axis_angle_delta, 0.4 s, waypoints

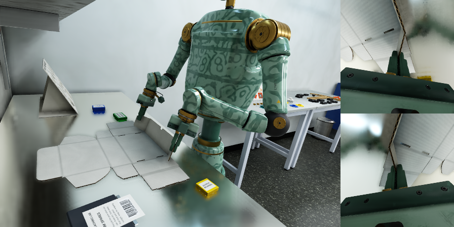R 343 -165 973, 33 2 -94, 76 59 28, 2. L 336 167 972, 33 0 -94, -78 56 -27, 2. Base. Camera 721 748 1353, -49 -81 -33, -87 49 10

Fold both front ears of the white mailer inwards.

right position: 3.1 4.0 -0.4; rotation: -0.25 0.17 0.95 51.5; gripper: 0.0
left position: 3.1 -4.0 -0.6; rotation: 0.25 0.18 -0.95 51.9; gripper: 0.0
